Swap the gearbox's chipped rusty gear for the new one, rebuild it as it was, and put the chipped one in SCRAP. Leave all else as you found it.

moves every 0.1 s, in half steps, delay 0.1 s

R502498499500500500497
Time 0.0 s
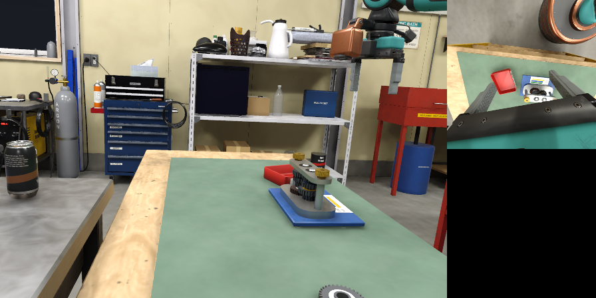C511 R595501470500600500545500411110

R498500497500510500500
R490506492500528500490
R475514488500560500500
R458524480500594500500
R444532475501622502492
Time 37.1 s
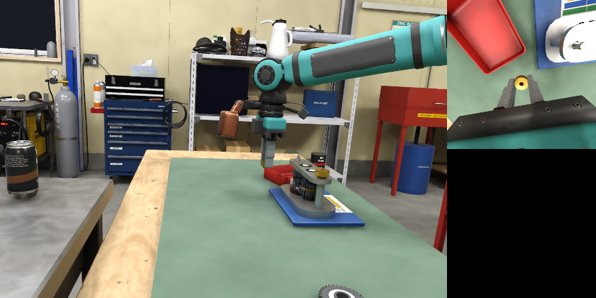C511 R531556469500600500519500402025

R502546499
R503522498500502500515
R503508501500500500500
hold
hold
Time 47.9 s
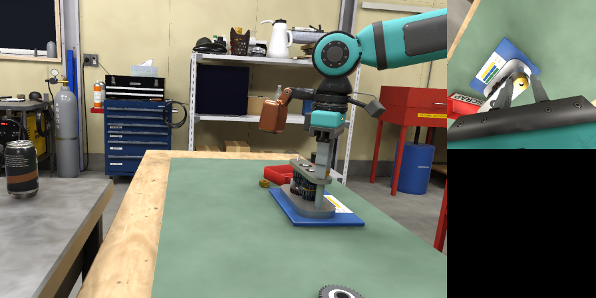C511 R553543416500600500446500416036

R502496499500658500500
R502498499500658500500
R502498499500658500500
R502498499500658500500
R502498499500656500500
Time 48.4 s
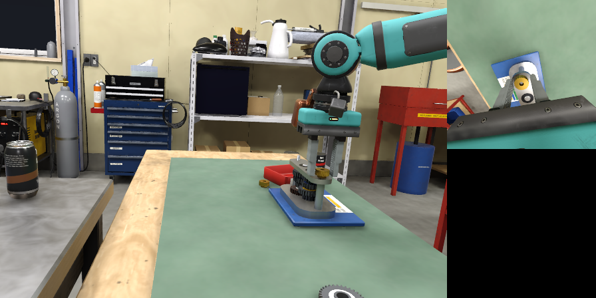C511 R553543416500600500400500503036

R502496499500656500500
R504496499500656500500
R504496499500646500500
R504498499500630500500
R502498499498594501500
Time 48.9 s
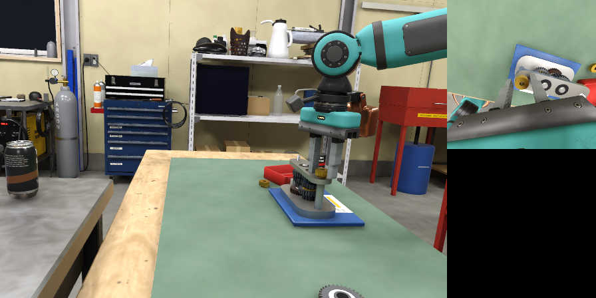C511 R553543416500600500440500580036

R502498499498558501464
hold
hold
R502496499500504500500
hold
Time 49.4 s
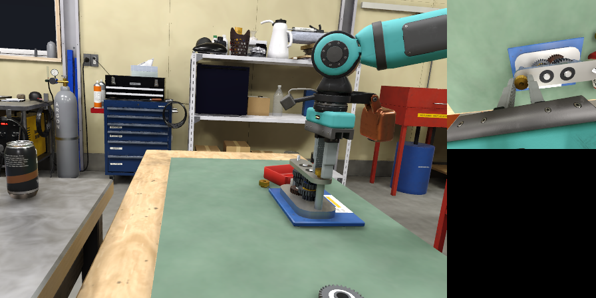C511 R553543416500600500479500598025

hold
hold
R502496499500470500500
R502496499500436500500
R502496499500396500500
R502496499502370499500
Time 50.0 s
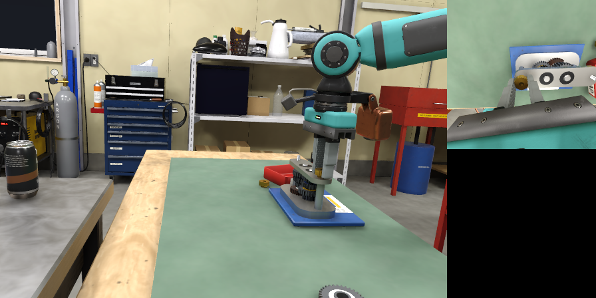C511 R553543416500600500463500593025

R502496499502354499500
R502496499502346499500
R502496499501344502500
R502496499501342502500
R502496499501342502500
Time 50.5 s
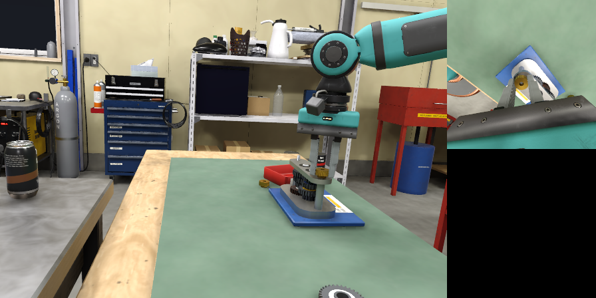C511 R553543416501600500403501526025

R502496499501342502500
R502496499501344502500
R502496499501344502500
R502496499500344500500
R502496499500342500500
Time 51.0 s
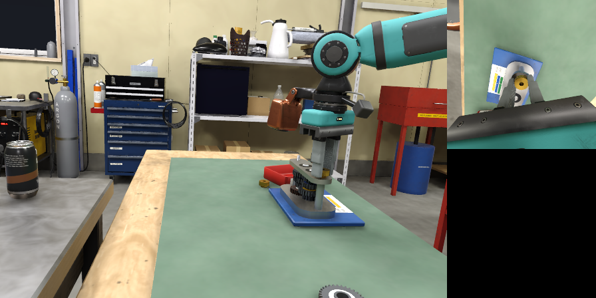C511 R553543416500600500427501431025

R502496499500342500500
R502496499500342500500
R502496499500342500500
R502496499500342500500
R502496499500342500500
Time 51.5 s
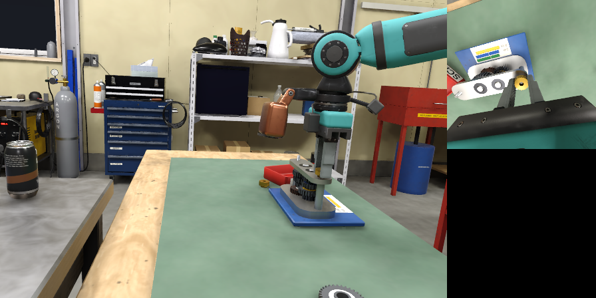C511 R553543416500600500521500402025

R503496498500342500500
R503496498500342500500
R503496498500344500500
R502496499500344500500
R502496499500344500500
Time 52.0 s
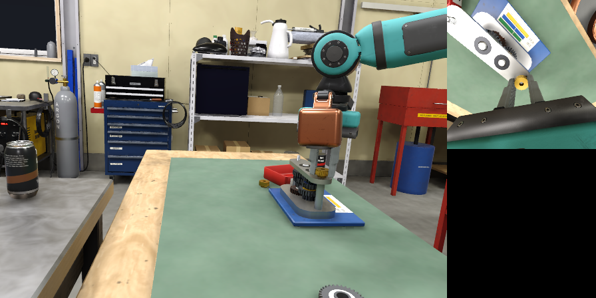C511 R553543416500600500594500466025

R502496499500342500500
R502496499500342500500
R502496499501354502500
R502496499501372502500
R502496499501406502500
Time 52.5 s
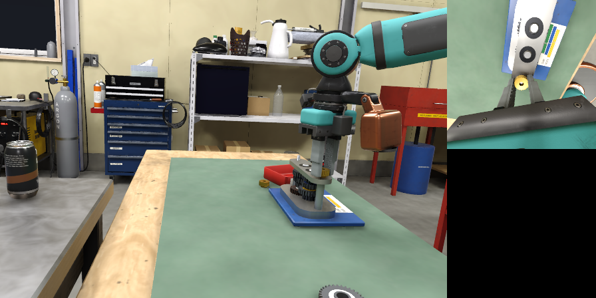C511 R553543416500600500579500561025

R502496499501442502511
R502496499500470500500
hold
R504498499500496500500
hold
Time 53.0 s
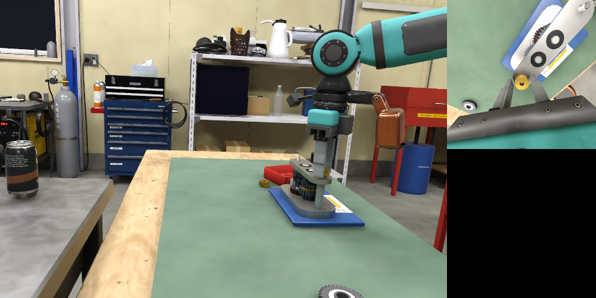C511 R553542416500600500554500584036

hold
hold
hold
R502496499500530500500
R502496499500564500500
R502496499500602500500
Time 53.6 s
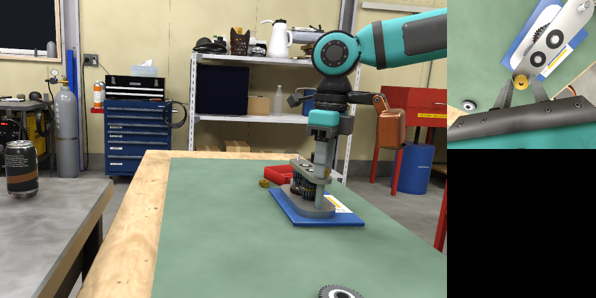C511 R553543416500600500554500584036

R502498499500630500500
R502498499500646500500
R502498499500654500500
R502498499499656503500
R503496501499656503500
